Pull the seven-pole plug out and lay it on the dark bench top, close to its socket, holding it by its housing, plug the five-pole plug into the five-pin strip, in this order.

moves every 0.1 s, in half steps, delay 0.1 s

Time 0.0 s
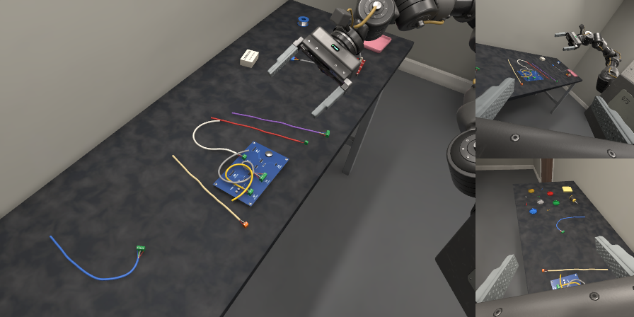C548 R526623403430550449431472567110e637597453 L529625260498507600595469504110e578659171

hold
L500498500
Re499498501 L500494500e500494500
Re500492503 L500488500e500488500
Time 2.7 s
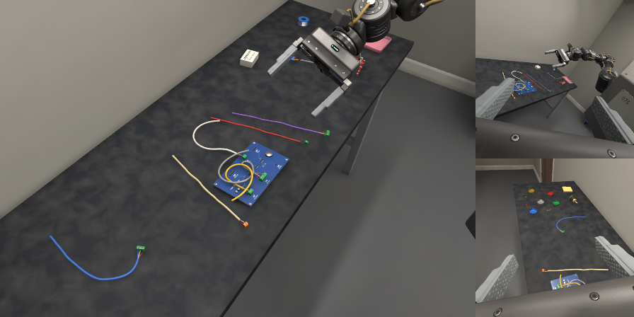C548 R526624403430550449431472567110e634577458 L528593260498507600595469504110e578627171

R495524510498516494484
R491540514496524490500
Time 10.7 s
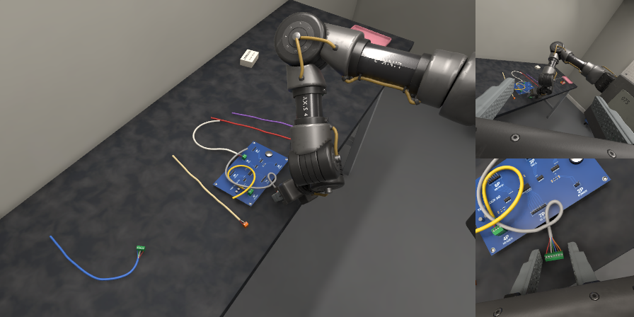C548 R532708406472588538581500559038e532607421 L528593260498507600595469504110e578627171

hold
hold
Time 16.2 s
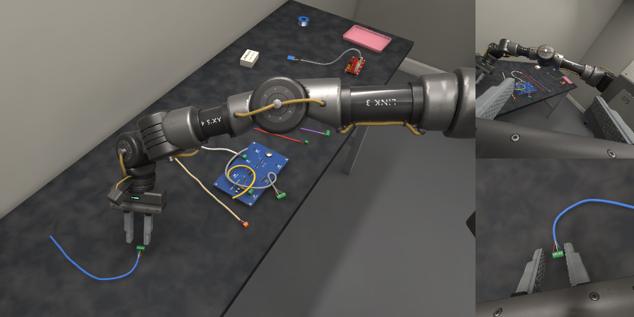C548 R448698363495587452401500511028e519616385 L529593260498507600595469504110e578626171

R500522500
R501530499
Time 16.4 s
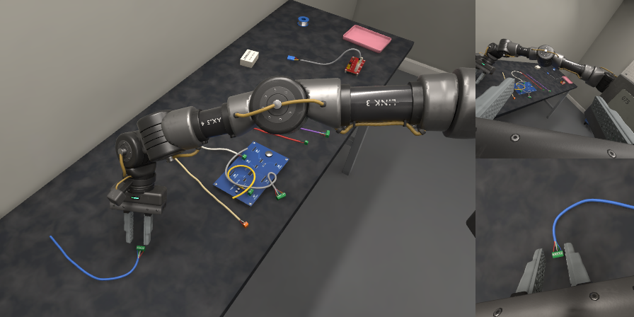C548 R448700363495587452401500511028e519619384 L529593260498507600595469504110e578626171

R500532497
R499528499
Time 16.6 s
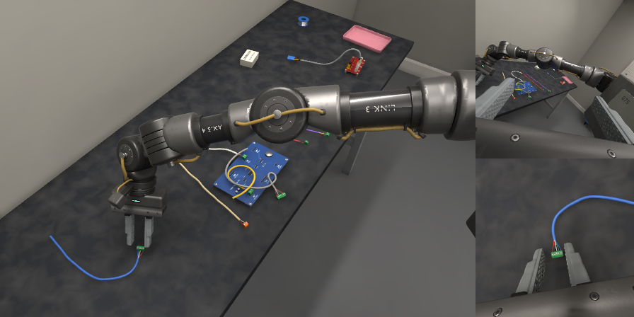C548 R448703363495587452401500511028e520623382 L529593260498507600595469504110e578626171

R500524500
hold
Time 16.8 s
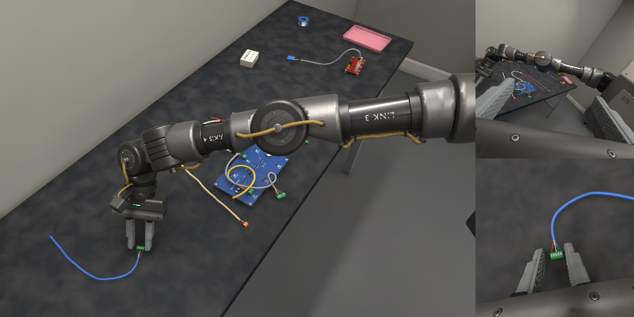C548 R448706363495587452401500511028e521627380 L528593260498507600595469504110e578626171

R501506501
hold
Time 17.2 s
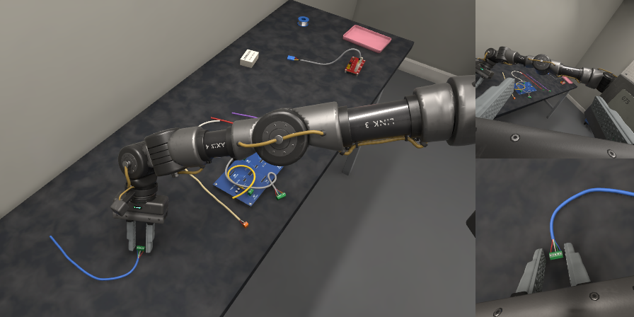C548 R448707363495587452401500511028e521629379 L529593260498507600595469504110e578626171

hold
hold
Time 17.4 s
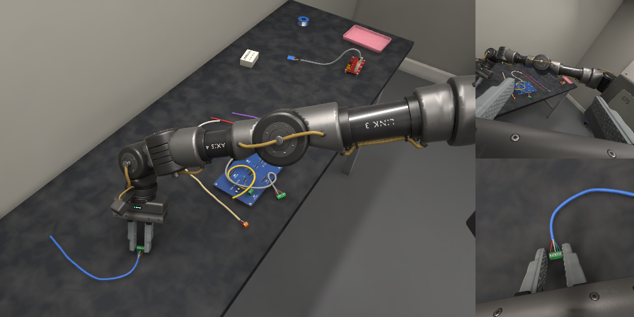C548 R448707363495588452401500511017e521629379 L529593260498507600595469504110e578626171

hold
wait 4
R500502497
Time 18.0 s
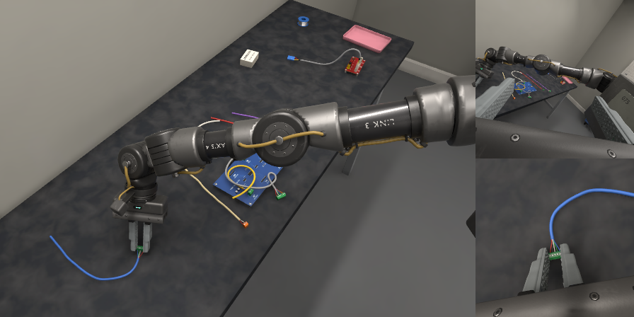C548 R448707363495588452401500511017e521629379 L529593260498507600595469504110e578626171

hold
hold
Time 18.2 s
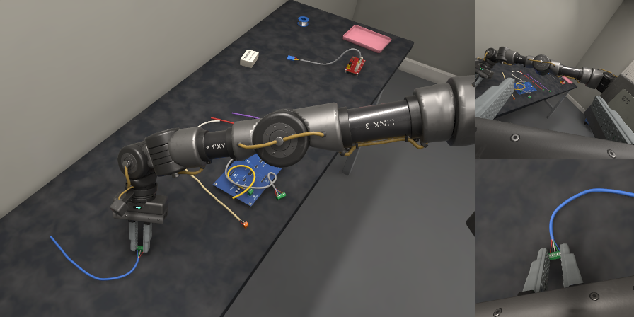C548 R448707363495588452401500511017e521629379 L529593260498507600595469504110e578626171

hold
R500488500500502500500
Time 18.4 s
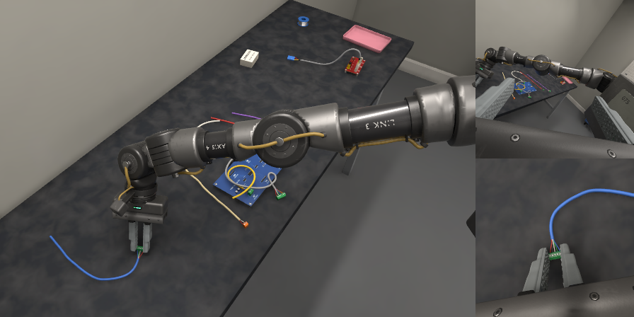C548 R448707363495588452401500511017e521629379 L529593260498507600595469504110e578626171

R500472503500506500500
R502442509499514501500
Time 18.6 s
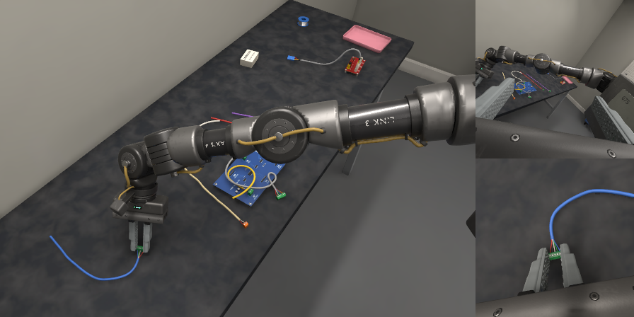C548 R448705363493587452401500513017e520624382 L528593260498507600595469504110e578626171

R509418513499522499500
R514396519499530499500
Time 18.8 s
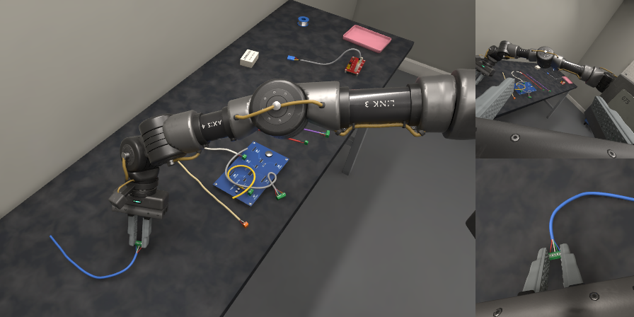C548 R448697364489587452402500521017e520613392 L528593260498507600595469504110e578626171

R518392524499534499500
R521392530499536501500
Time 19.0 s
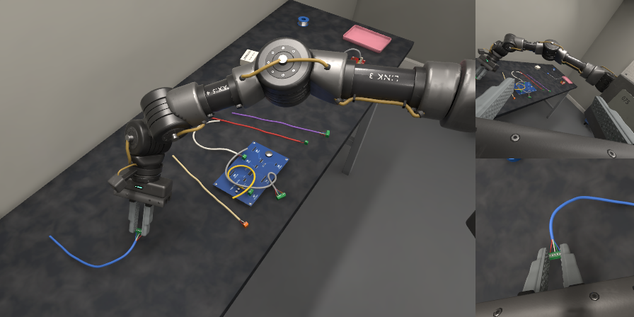C548 R450686367484587453405500533017e523603404 L529593260498507600595469504110e578627171

R526396536496538501500
R530404543496540501500
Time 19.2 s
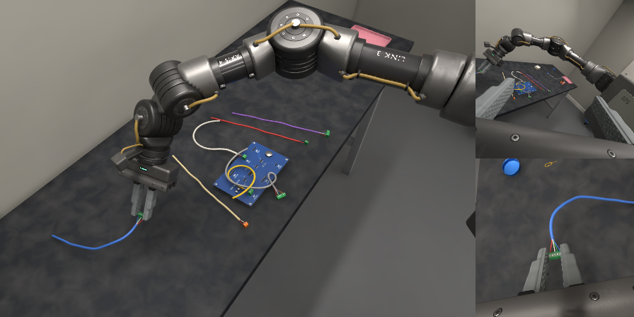C548 R453675370477586455411499545017e528597416 L528593260498507600595469504110e578626171

R532412549496540501500
R538422555496538501500
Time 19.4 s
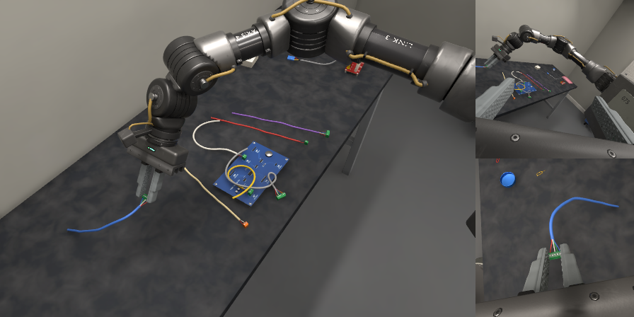C548 R456666375470586458419499558017e535593425 L529593260498507600595469504110e578626171

R543432558496538501500
R547440565497540503500
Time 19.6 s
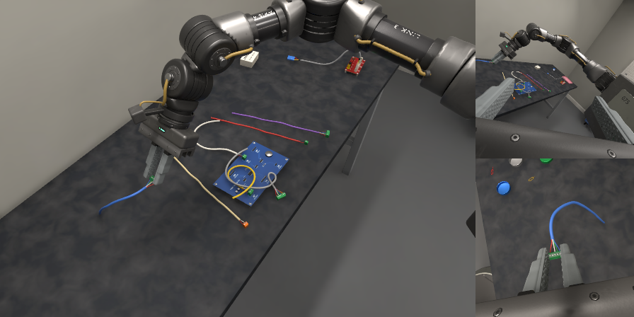C548 R460658381464585462427500569017e542591433 L529593260498507600595469504110e578626171

R550446568497540503500
R554458573497538503500
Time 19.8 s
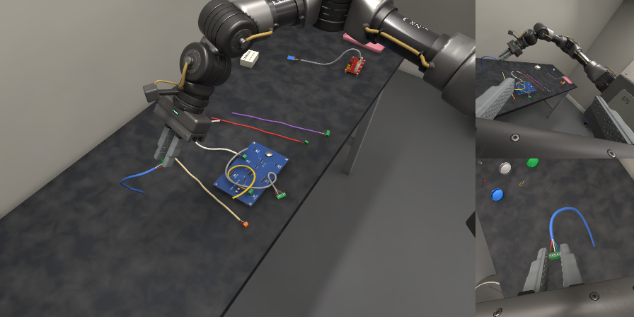C548 R465653388457584467438500579017e550590440 L528593260498507600595469504110e578627171

R555466574497538503500
R558476577497538503500
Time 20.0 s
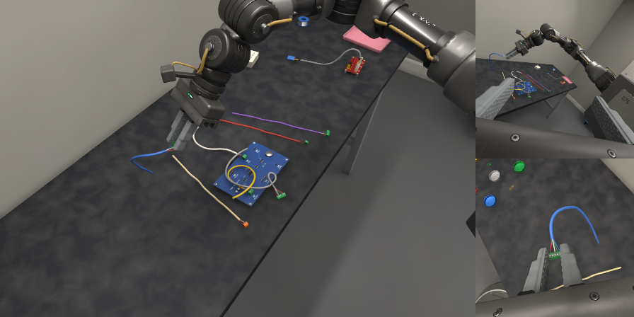C548 R471649396452583472450500586017e557590447 L529593260498507600595469504110e578626171

R559482579499540501500
R562490579499540501500
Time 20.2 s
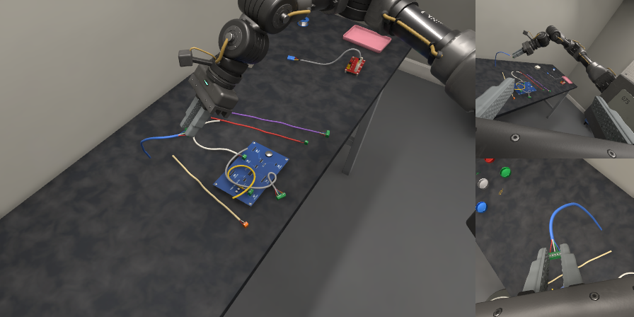C548 R477647404447582479463500593017e565592452 L529593260498507600595469504110e578626171

R562492579500538503500
R562496582501538501500
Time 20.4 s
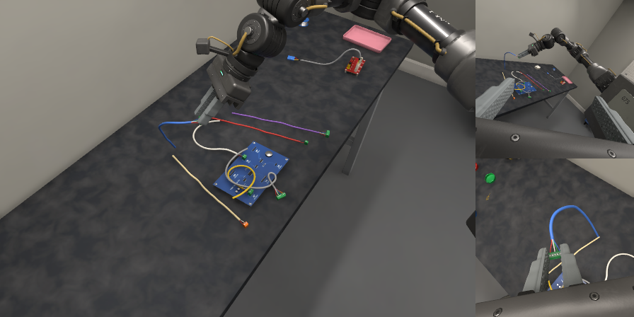C548 R484646413444582486476500597017e573594456 L529593260498507600595469504110e578626171

R560498580501540501500
R562502579499540501500
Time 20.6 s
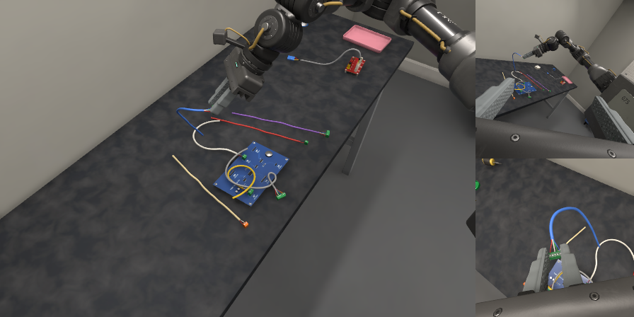C548 R490646421442581494490500599017e580596458 L529593260498507600595469504110e578626171

R565504579500540500500
R565504579500540500500
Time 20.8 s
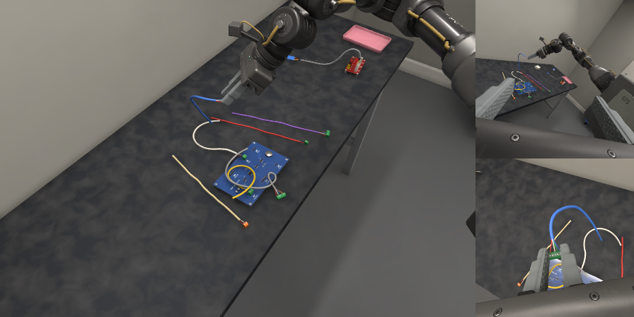C548 R497646429441581502504501600017e587598461 L529593260498507600595469504110e578626171

R565506579501540499500
R562510573501540499500
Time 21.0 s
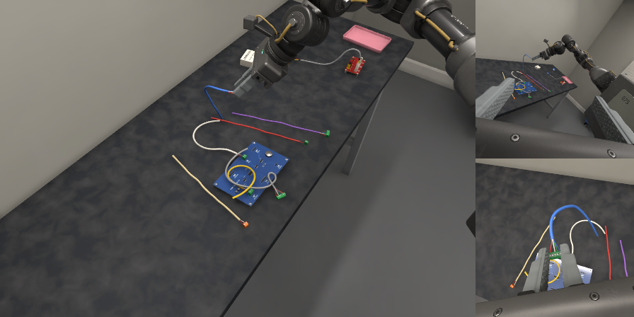C548 R504647438442581511519501598017e594600462 L529593260498507600595469504110e578626171

R558518566501538499500
R549532555500536497500
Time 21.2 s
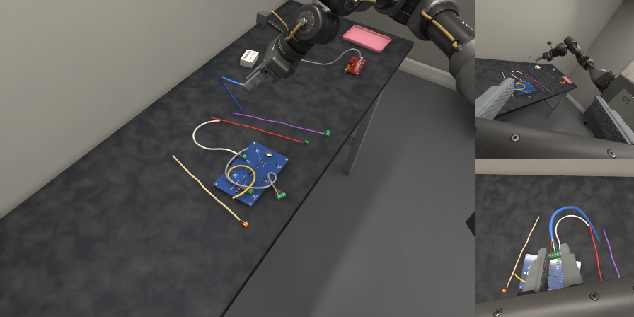C548 R510648444444581519532500595017e598601463 L529593260498507600595469504110e578626171

R539550541499532496500e521494503 Le501500499
R523576520496526493500e500486500
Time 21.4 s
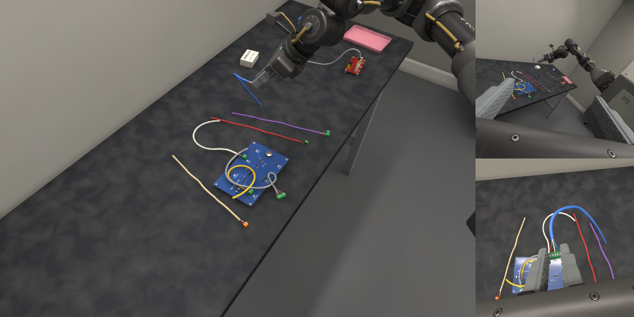C548 R514653449448582525543500590017e601601463 L529593260498507600595469504110e578626170

R510600502495520491500
R501610489495516491500
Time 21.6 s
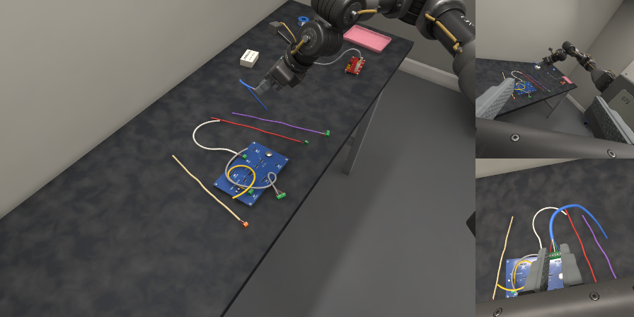C548 R516663450453584527550500587017e599600463 L529593260498507600595469504110e578626170

R495612483495514491500
R494612481495510491500
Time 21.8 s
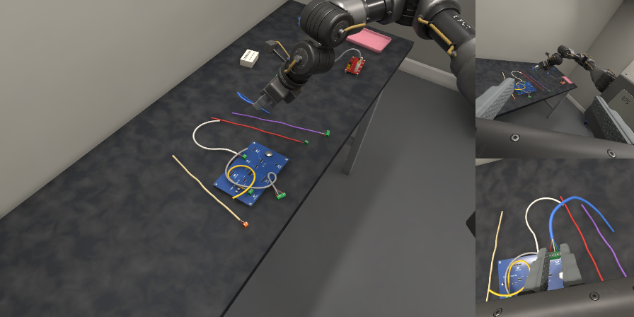C548 R515672449456585528554500584017e597600463 L529593260498507600595469504110e578626170

R494610484
R498600489497500497500
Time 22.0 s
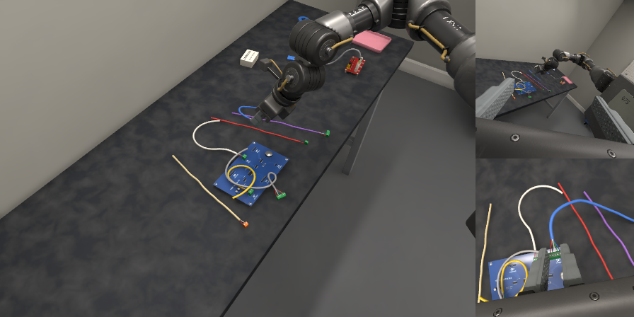C548 R514687446460587528557499582017e588601461 L528593260498507600595469504110e578626170

R500584494
R500560497
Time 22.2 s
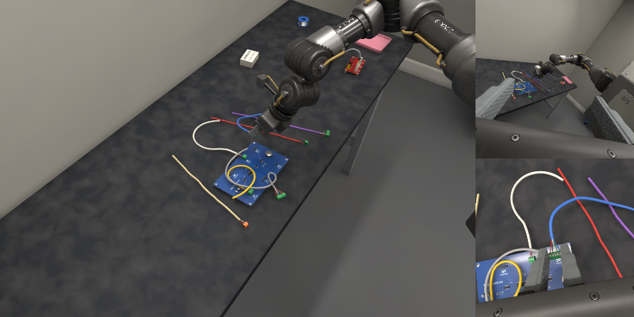C548 R514696446461588527557500582017e585603460 L528593260498507600595469504110e578626170

R499538499
R500518500
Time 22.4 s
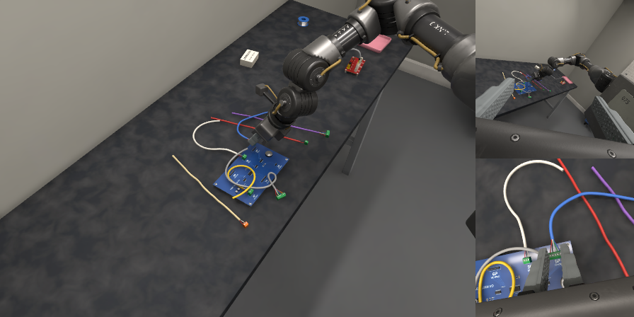C548 R514700446460588527556500583017e584604459 L528593260498507600595469504110e578626170

hold
hold
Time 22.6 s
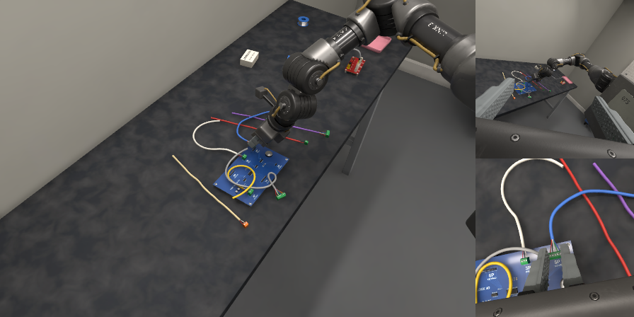C548 R514701446460588527556500583017e583604459 L529593260498507600595469504110e578626170

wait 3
R499498499
hold
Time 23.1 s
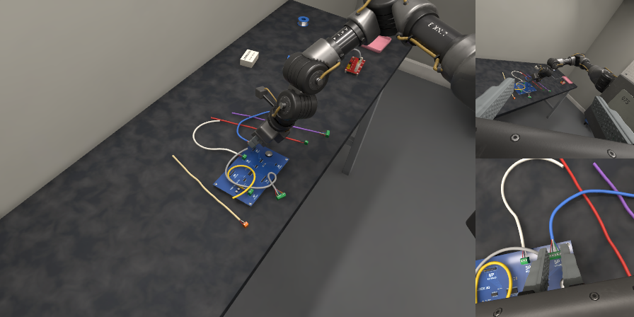C548 R514701446460588527556500583017e583604459 L529593260498507600595469504110e578626170

hold
hold
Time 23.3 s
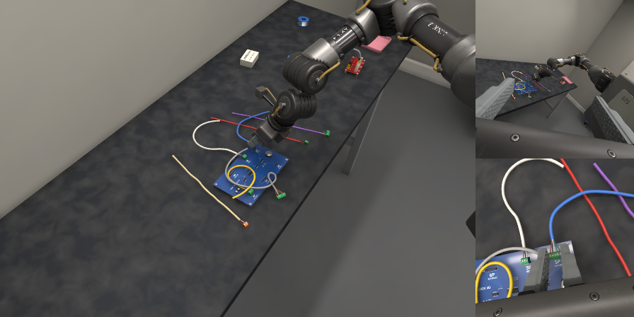C548 R514701446460588527556500583017e583604459 L529593260498507600595469504110e578626170

R499500499
R499502499
R500504500500502500500
